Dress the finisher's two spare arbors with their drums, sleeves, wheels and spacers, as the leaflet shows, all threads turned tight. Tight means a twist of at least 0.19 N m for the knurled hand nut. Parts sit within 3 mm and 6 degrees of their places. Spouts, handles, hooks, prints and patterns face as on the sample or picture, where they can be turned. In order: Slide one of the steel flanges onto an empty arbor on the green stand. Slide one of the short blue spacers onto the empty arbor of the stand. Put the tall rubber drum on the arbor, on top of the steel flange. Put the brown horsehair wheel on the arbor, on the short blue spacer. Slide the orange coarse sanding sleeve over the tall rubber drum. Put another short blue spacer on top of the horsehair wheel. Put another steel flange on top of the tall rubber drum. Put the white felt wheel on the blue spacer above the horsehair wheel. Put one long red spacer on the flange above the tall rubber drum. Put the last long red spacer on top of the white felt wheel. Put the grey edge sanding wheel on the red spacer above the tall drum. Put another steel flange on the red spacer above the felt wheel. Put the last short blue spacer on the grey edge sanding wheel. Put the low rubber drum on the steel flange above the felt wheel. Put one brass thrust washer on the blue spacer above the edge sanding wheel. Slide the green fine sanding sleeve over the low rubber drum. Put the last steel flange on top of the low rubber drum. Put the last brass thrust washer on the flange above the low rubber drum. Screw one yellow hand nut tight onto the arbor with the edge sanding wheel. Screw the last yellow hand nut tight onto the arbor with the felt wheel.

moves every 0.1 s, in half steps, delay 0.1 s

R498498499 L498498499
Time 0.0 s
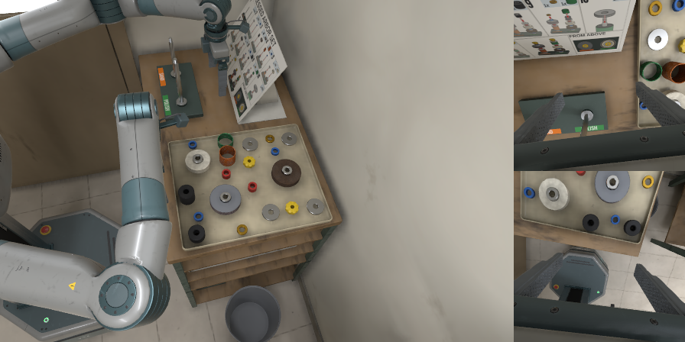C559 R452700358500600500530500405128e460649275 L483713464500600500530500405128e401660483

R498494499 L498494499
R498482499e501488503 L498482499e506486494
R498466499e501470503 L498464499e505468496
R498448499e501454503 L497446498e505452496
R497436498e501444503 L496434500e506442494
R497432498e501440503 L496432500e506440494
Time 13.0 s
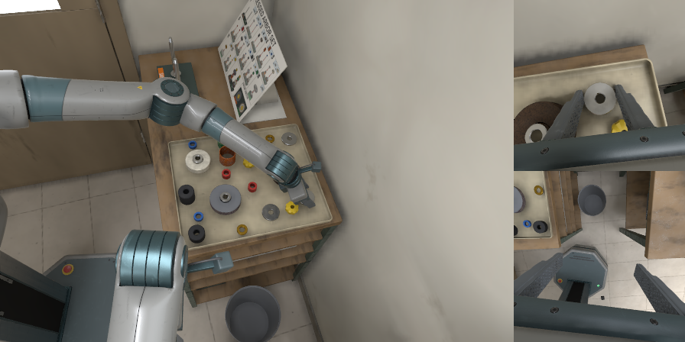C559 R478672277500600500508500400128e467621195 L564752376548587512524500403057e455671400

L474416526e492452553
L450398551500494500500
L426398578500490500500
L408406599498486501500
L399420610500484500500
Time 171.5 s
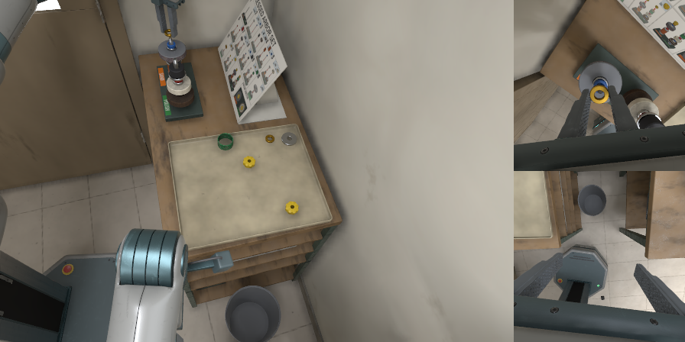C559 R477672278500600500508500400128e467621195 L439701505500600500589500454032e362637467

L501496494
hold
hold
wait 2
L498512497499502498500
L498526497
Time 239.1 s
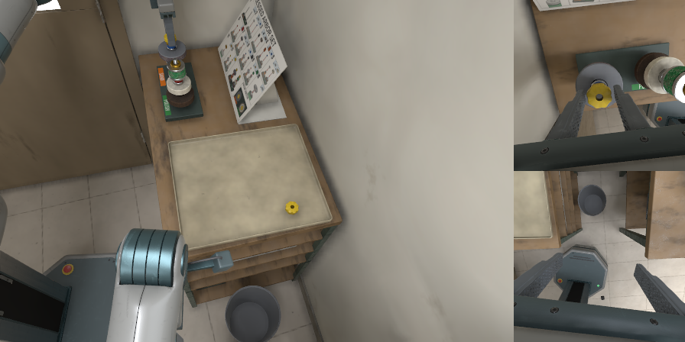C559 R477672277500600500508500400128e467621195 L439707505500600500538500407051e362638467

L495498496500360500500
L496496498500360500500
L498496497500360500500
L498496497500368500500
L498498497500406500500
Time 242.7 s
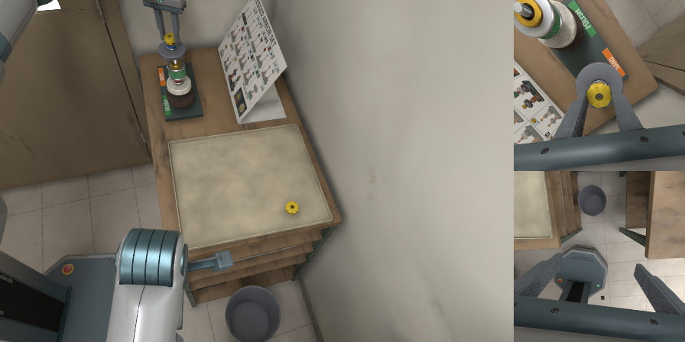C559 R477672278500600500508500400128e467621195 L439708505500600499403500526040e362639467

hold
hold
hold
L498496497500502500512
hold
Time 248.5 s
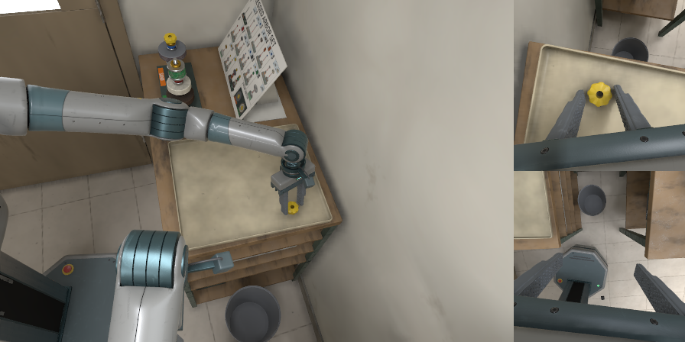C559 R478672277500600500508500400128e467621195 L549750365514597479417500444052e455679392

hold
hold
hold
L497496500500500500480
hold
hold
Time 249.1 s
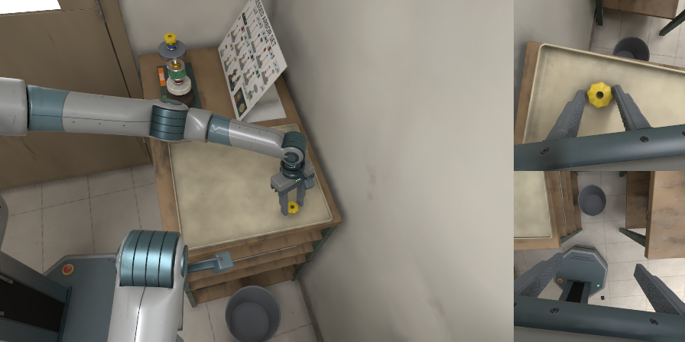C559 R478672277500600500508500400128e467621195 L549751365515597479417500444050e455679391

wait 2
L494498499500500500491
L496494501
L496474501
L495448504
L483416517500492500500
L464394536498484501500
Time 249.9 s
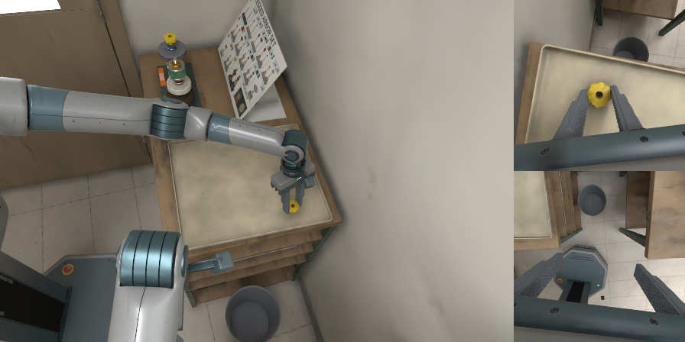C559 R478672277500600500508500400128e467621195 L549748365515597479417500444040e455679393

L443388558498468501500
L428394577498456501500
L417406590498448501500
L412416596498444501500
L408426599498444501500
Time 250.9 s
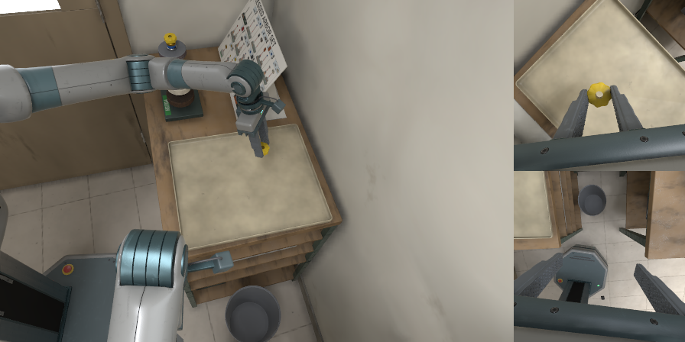C559 R477672277500600500508500400128e467621195 L520713398525596491467500405040e429678433

L400448607498442501500e413460581
L398450608501440502500e412448579
L398450608501440502500
L396454608500442503500
L396456608498442501500
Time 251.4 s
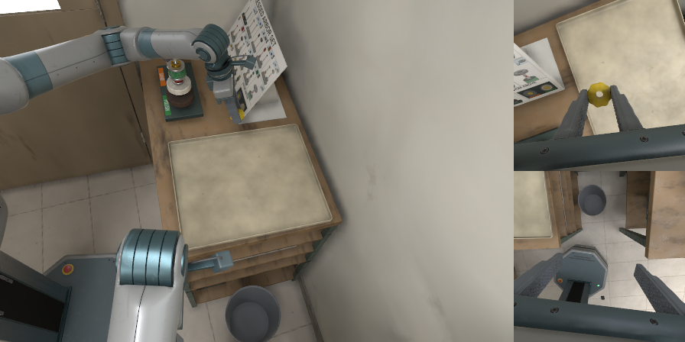C559 R477672278500600500508500400128e467621195 L499702421526596503510500400040e409670450

L396458608500442500500
L396458608500442500500
L394460606501442502500
L394462606501442502500
L393466608501444502500
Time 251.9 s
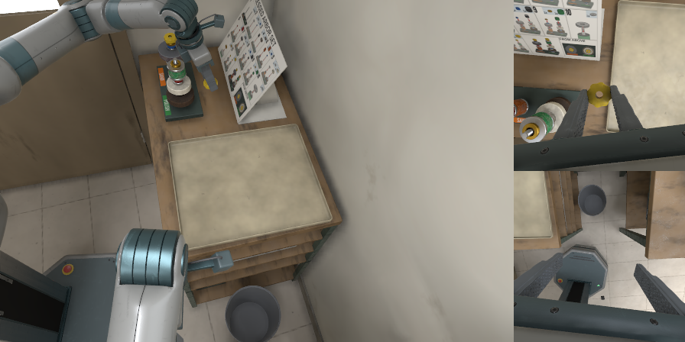C559 R477672278500600500508500400128e467621195 L478694444523597512550499413040e387659462

L393468608500450500500
L394472606500458500500
L408482591500470500500
L427492570500482500500
L456500542
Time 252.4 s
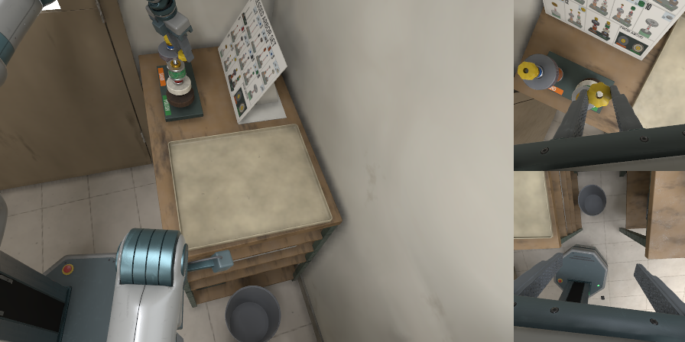C559 R477672278500600500508500400128e467621195 L456689466517597519576500435040e362636467

hold
L492500506
hold
L496496498
hold
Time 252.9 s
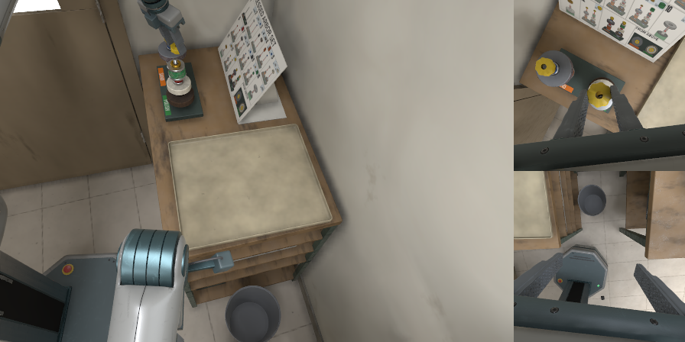C559 R478672277500600500508500400128e467621195 L451689472516597520578500438040e355626466

hold
hold
L498496494
hold
hold
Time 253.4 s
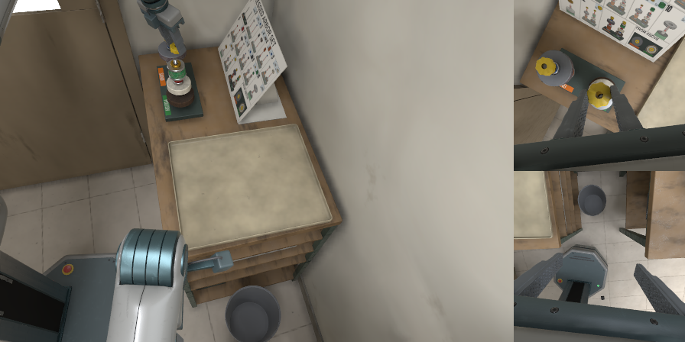C559 R478672277500600500508500400128e467621195 L451689472516597520578500438040e355626466

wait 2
L493500493
L489504488501500502500
L487508485
L488514484
L489518485
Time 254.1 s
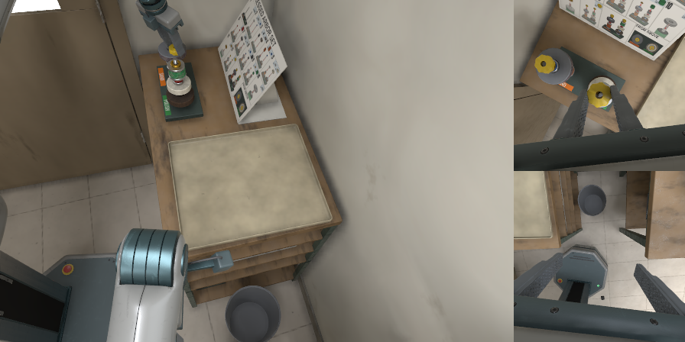C559 R477672278500600500508500400128e467621195 L450690470516597520578500438040e354625466

L493518490
L495510494
hold
hold
L496498498
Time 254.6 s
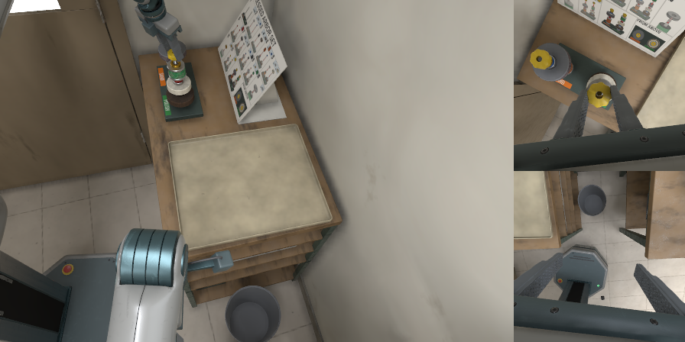C559 R477672278500600500508500400128e467621195 L449693469515597520578500438040e354624466

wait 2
L499498498
L499500498500498497500
L499504498
L499506498
L496508498
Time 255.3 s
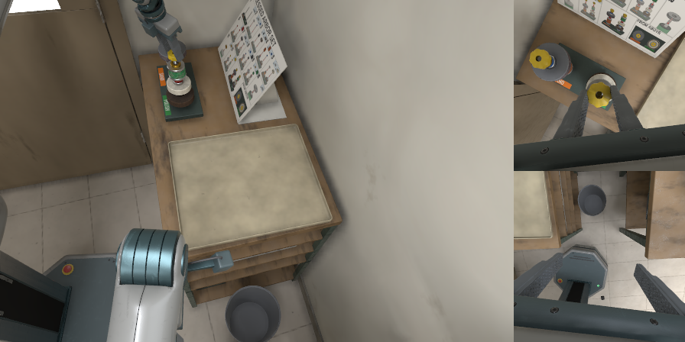C559 R478672278500600500508500400128e467621195 L449694469516597520579500438040e354623466

L498508497
L498510497
L499510498
hold
hold
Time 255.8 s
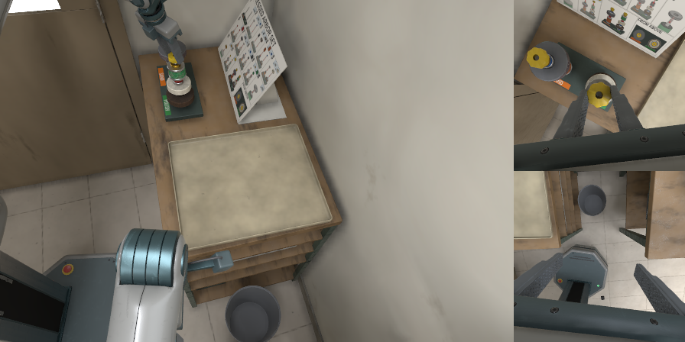C559 R477672278500600500508500400128e467621195 L449696469516596520579500438040e354623466

L498500497
hold
hold
L498500497500500500517
hold
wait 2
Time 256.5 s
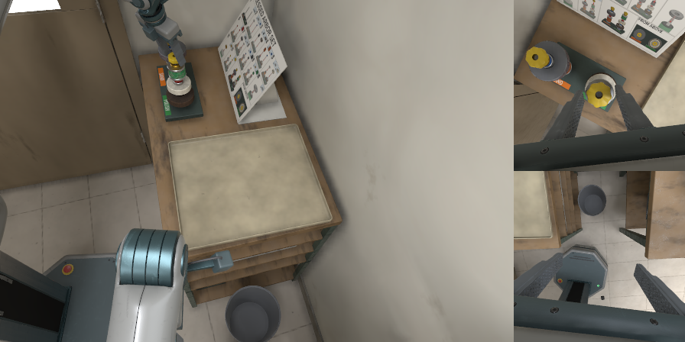C559 R477672277500600500508500400128e467621195 L449697469516597520579500438056e354624466

L496496498497500502500
L496494498493500507500
L496496498485502513500
L498500497477502519500
L498502497472502520500
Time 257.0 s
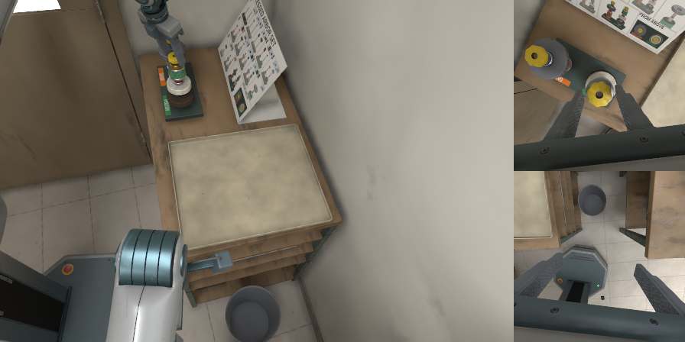C559 R477672277500600500508500400128e467621195 L449696469512598515578500438056e355626466

L496502495472502520500
L496500495479500515500
L495498494488500511500
hold
hold
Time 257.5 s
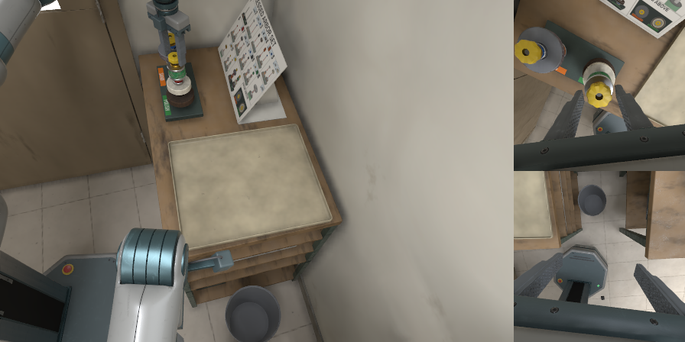C559 R478672278500600500508500400128e467621195 L449697468500600499578499438056e363639467

hold
L497498500
L497498500502502499475
L498498501502506499500
L498498501500520500500
L498498501500556500500
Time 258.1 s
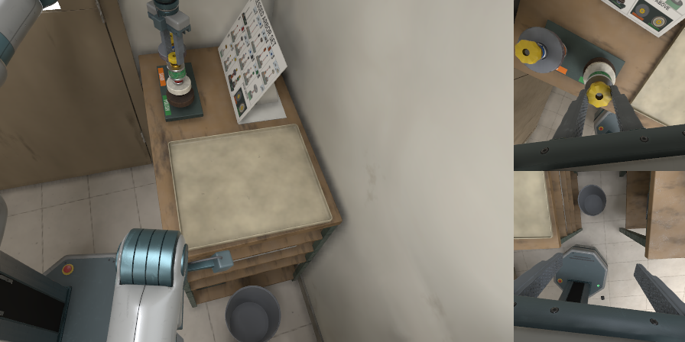C559 R477672278500600500508500400128e467621195 L449697468500600500577500437039e364640467

L498498501500594500500
L498498501502622499500
L498500501500636500500
L498500501500640500500
L498502501500640500500
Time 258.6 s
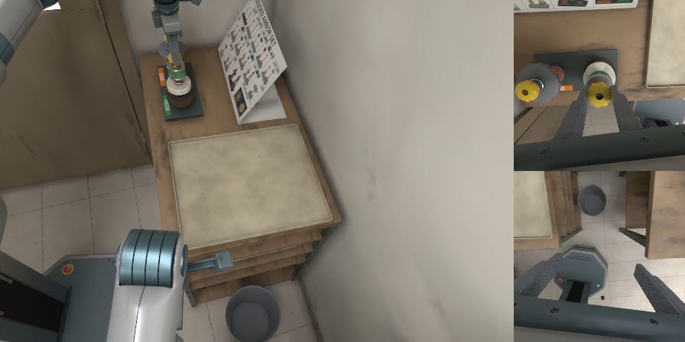C559 R477672277500600500508500400128e467621195 L449697468499600500525500403039e364640467

L498502501499640498500
L498502501500642500500
L497502500500642500500
L497502500500642500500
L497502500500640500500
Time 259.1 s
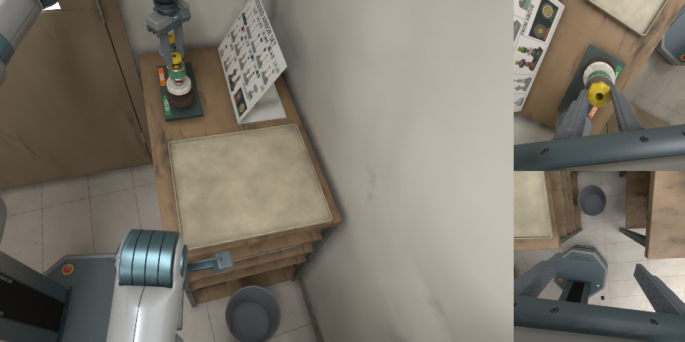C559 R477672277500600500508500400128e467621195 L449697468500600500431500428039e364640467

L497502500500640500500
L497502500500640500500
L497502500500642500500
L497502500500642500500
L497502500500642500500
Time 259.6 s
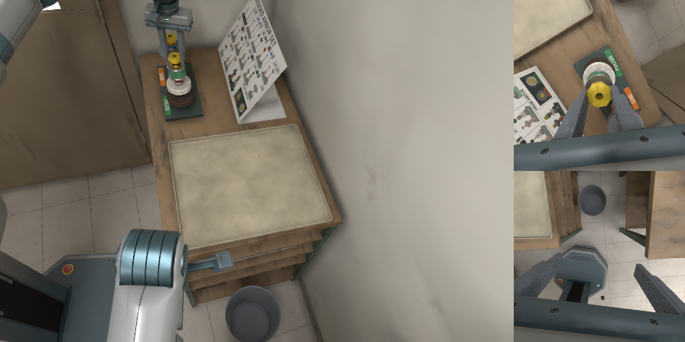C559 R477672277500600500508500400128e467621195 L449697469500600500402500520039e364640467

L497502500500640500500
L497502500500634500500
L497500500500596500500
hold
L497500500500520500500
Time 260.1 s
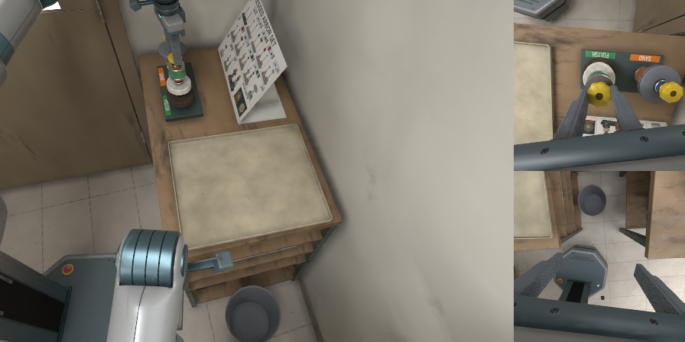C559 R477672277500600500508500400128e467621195 L449697468500600500459500591039e364640467

hold
hold
hold
L496498498
hold
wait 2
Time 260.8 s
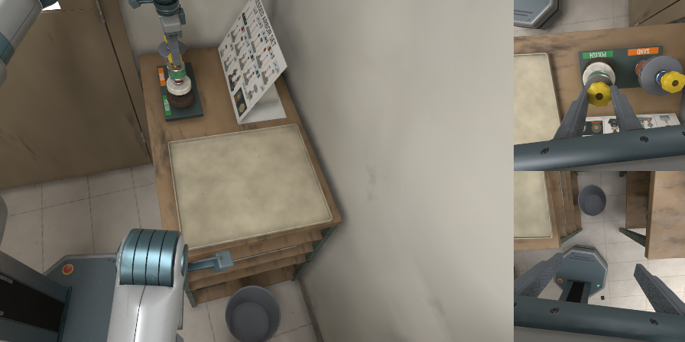C559 R478672278500600500508500400128e467621195 L449697468500600500467500594039e364640467

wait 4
L497498500500494500512
L497500500500480500500
L497500500500446500500
L498500497500410500500
L498498497500384500500
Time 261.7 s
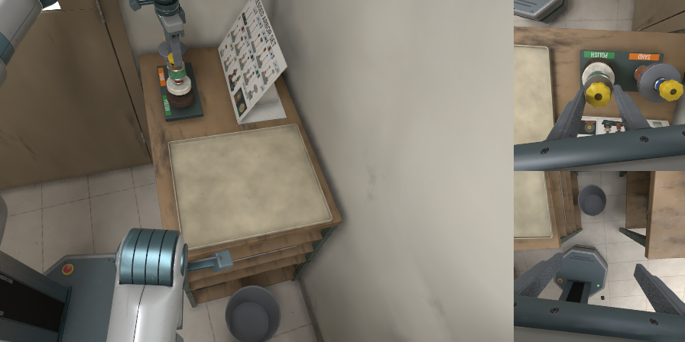C559 R477672278500600500508500400128e467621195 L449698469500600500450500587051e364640467

L498498497500372500500
L498498497502368499500
L498498497502366499500
L496498498502366499500
L496496498500368500500
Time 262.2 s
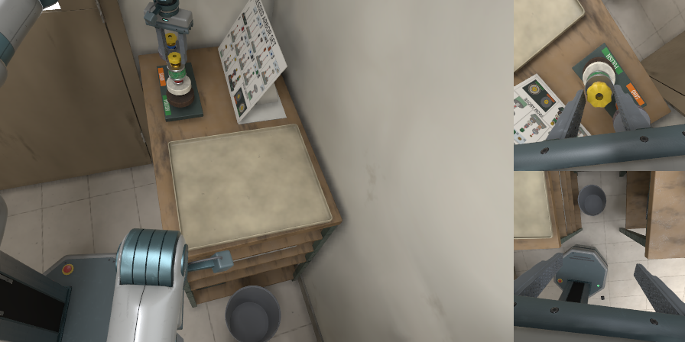C559 R477672277500600500508500400128e467621195 L449698469500600500401500513051e364640467

L496498498500368500500
L499498498500368500500
L499498498500366500500
L498498497500366500500
L496496498500368500500
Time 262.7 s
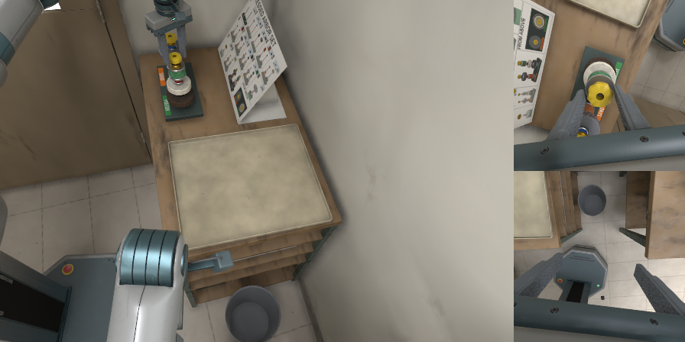C559 R477672277500600500508500400128e467621195 L449698469500600500433500426051e364641467

L496498498500368500500
L498496497500368500500
L498498497500366500500
L498498497500368500500
L498498497500368500500
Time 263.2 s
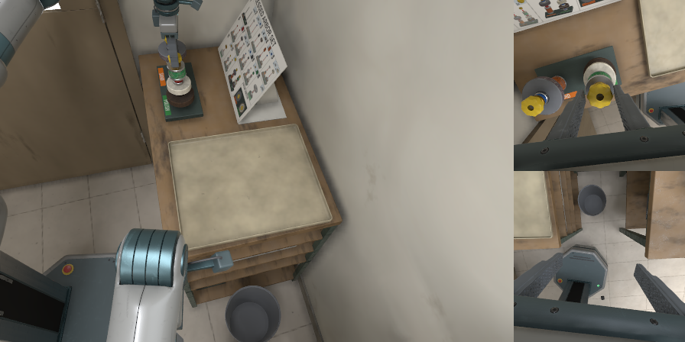C559 R477672277500600500508500400128e467621195 L449698469500600500522500403051e364641467

L498496497500368500500
L498496497500366500500
L496498498500366500500
L496498498500366500500
L497498500500368500500
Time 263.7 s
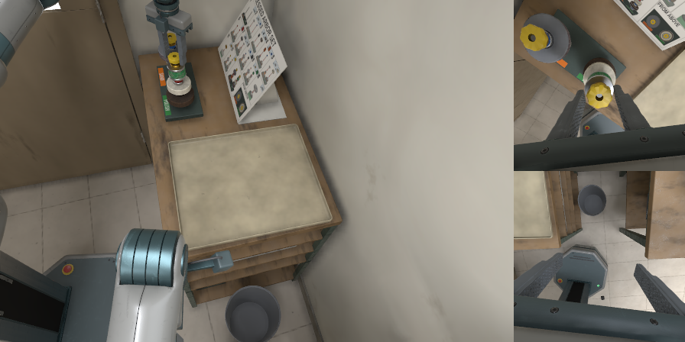C559 R477672277500600500508500400128e467621195 L449698469500600499593500463051e364641467

L499496498502368499500
L498498497502368499500
L498498497500368500500
L496498498500366500500
L497496500500374500500
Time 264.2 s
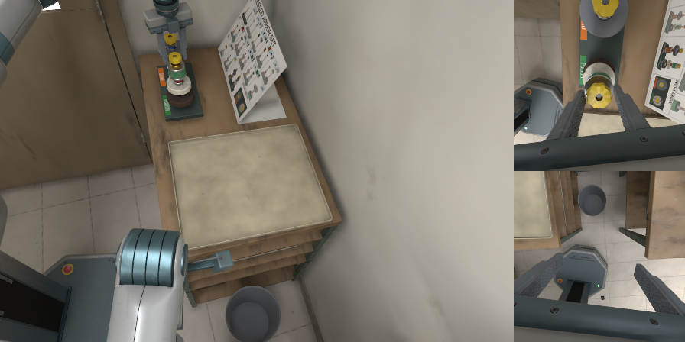C559 R477672277500600500508500400128e467621195 L449698469500600500584500554051e364640467

L498498497500410500500
L498498497500452500500
hold
hold
hold
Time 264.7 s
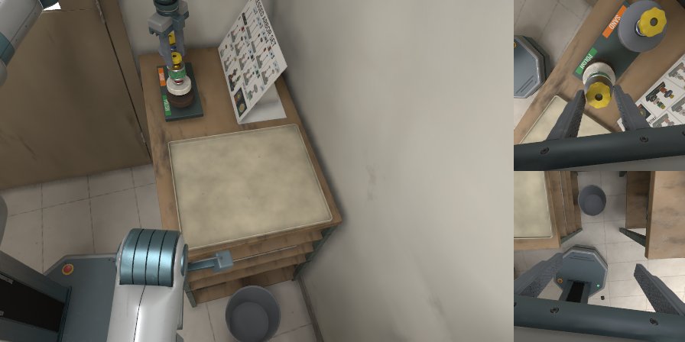C559 R477672278500600500508500400128e467621195 L449698469500600500548500588051e364641467

hold
L496496498500506500480
L496496498500518500500
L496496498502554499500
L497498500502590499500
L499498498500618500500
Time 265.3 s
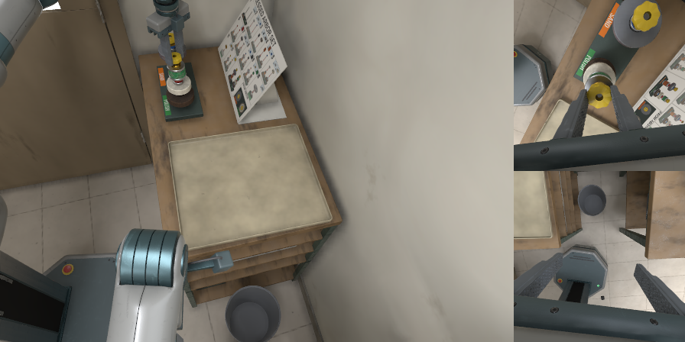C559 R477672277500600500508500400128e467621195 L449698468500600500562500578040e364640467

L499498498500628500500
L499498498499632498500
L499498498499634498500
L497498500500634500500
L497498500502634499500
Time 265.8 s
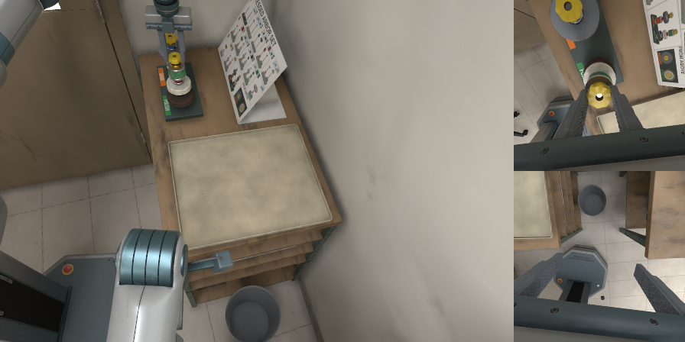C559 R477672277500600500508500400128e467621195 L449698469500600499600500497040e364641467

L497498500499632498500
L497498500499632498500
L497498500499632498500
L497498500499634498500
L497498500499634498500
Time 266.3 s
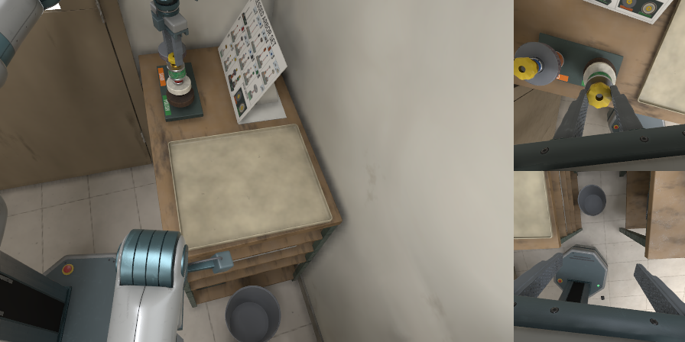C559 R477672277500600500508500400128e467621195 L449698468499600500555500416040e364641467

L497498500500634500500
L497498500500632500500
L497498500500632500500
L497498500500632500500
L497498500500634500500
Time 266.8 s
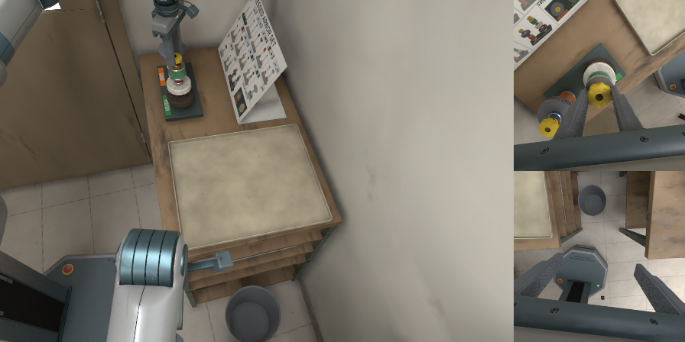C559 R477672277500600500508500400128e467621195 L449698468500600500463500407040e364641467

L497498500500634500500
L497498500500634500500
L497498500500632500500
L497496500500632500500
L497496500500632500500
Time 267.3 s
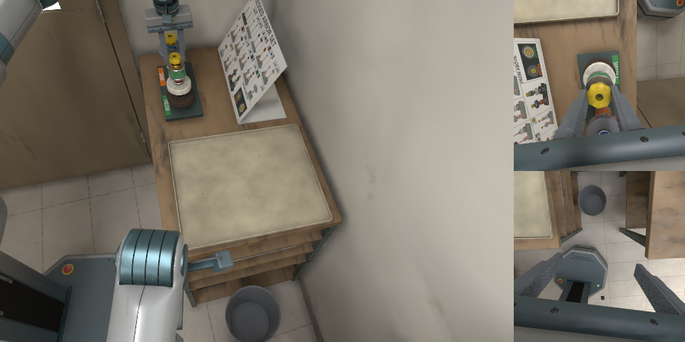C559 R477672277500600500508500400128e467621195 L449698468500600500403500478040e364640467

L497496500500634500500
L497496500500634500500
L498496501500634500500
L498496501500632500500
L498496501502626499500
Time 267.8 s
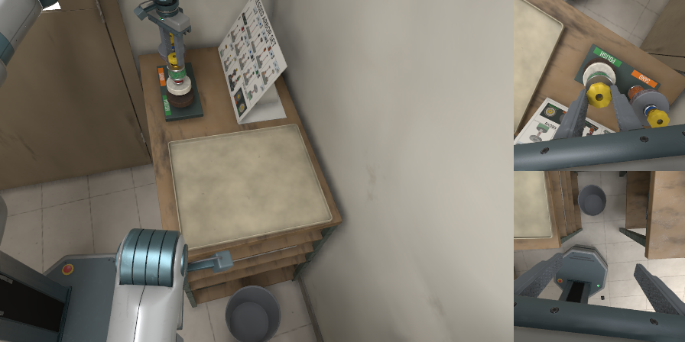C559 R477672277500600500508500400128e467621195 L449698468500600500426500567040e364640467

L498496501502590499500
L498496501502550499500
hold
hold
hold
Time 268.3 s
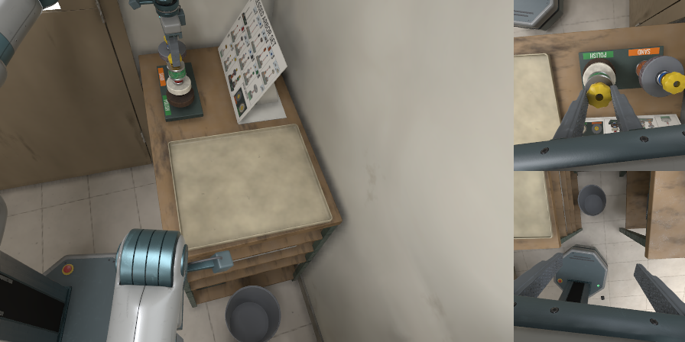C559 R477672277500600500508500400128e467621195 L449698468500600500467500594040e364640467

hold
L498498497500500500500
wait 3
L497498500500492500511
L497496500502480499500
L497496500502444499500
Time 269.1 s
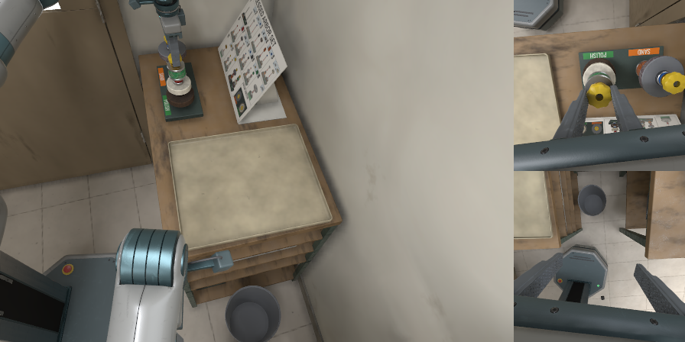C559 R477672278500600500508500400128e467621195 L449698468500600500466500594040e364641467

L497496500502408499500
L497496500500382500500
L497496500500372500500
L498498497500368500500
L498498497500366500500
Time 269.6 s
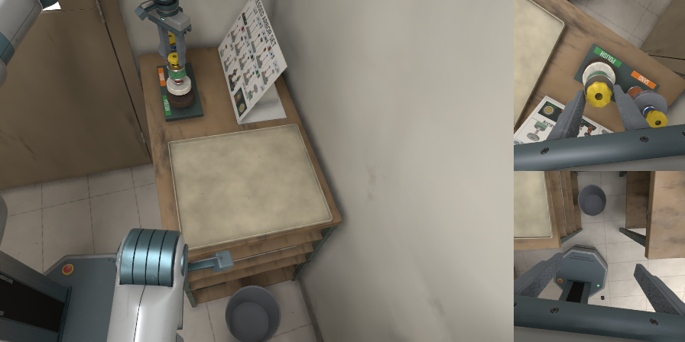C559 R477672278500600500508500400128e467621195 L449698469500600500413500549051e364640467

L498498497500366500500
L496498498500368500500
L496498498501368502500
L496496498501368502500
L498496497500366500500
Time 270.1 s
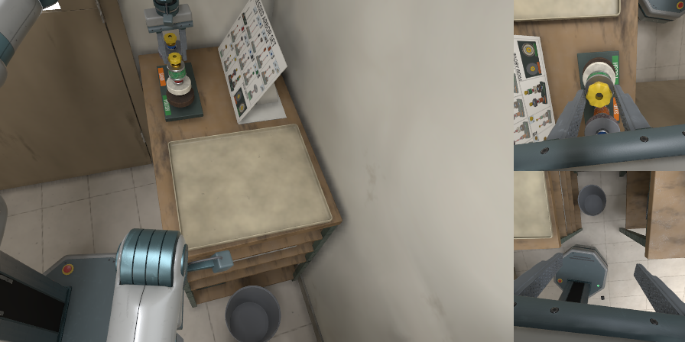C559 R477672277500600500508500400128e467621195 L449698469500600500410500457051e364640467

L498496497500366500500
L498498497500366500500
L498498497500368500500
L496498498500368500500
L496498498500368500500
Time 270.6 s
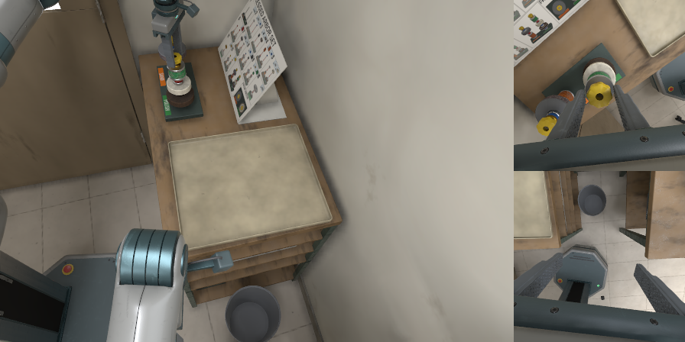C559 R477672277500600500508500400128e467621195 L449698469500600500484500401051e364641467

L496498498500366500500
L498498497500366500500
L499496498500366500500
L499496498500368500500
L499498498500368500500
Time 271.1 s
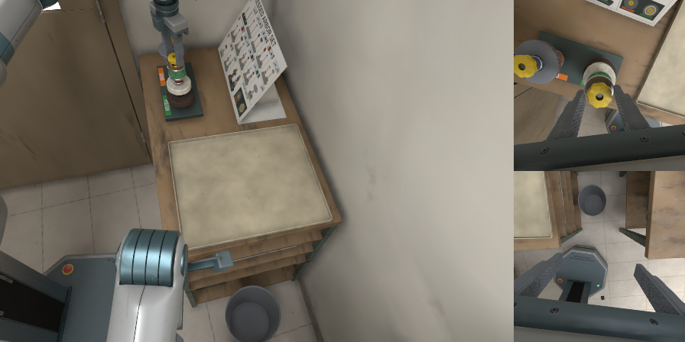C559 R477672277500600500508500400128e467621195 L449698469500600500572500431051e364641467

L496498498500368500500
L496498498500368500500
L496498498500366500500
L498498497500366500500
L498498497500366500500
